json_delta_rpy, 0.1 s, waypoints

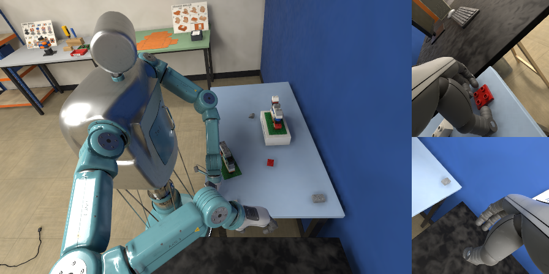R 454 -360 290, 0 0 -100, 99 15 0, 47, tips 15 16 124, 21 78 125, 4 78 125. L 304 -143 -1, 0 0 -100, -1 100 0, 26, tips 16 -19 106, 16 -76 107, 6 -44 74. Base. Camera 402 -613 926, -12 70 -70, 99 6 -11

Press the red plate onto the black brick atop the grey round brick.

{"right": {"position": {"x": 0.2, "y": 0.9, "z": -0.1}, "rotation": {"roll": -0.3, "pitch": 0.0, "yaw": 0.3}, "grip": 0.50, "thumb": {"thumb_x": 0.1, "thumb_y": -0.2, "thumb_z": 0.0}, "index": {"index_x": 0.0, "index_y": 0.1, "index_z": -0.4}}, "left": {"position": {"x": -0.3, "y": -0.1, "z": -4.2}, "grip": 0.19, "thumb": {"thumb_x": 1.0, "thumb_y": -4.0, "thumb_z": 0.0}, "index": {"index_x": 1.3, "index_y": 7.2, "index_z": -0.2}, "middle": {"middle_x": -0.3, "middle_y": 0.0, "middle_z": -0.2}}, "base": {"forward": 0.5, "left": -0.4, "turn_left": 0.0}}
